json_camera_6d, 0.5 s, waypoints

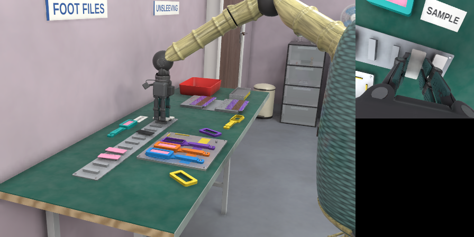R -68 -15 1626, -3 96 29, 36 -26 90, 30. Camera 503, 3 -96 -29
{"arm": {"position": [-0.068, -0.015, 1.626], "rotation": [-0.934, -0.134, 0.331, 0.356, -0.258, 0.898], "gripper": 0.030}}

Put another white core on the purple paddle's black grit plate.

{"arm": {"position": [-0.055, -0.025, 1.534], "rotation": [-0.934, -0.134, 0.332, 0.356, -0.259, 0.898], "gripper": 0.027}}
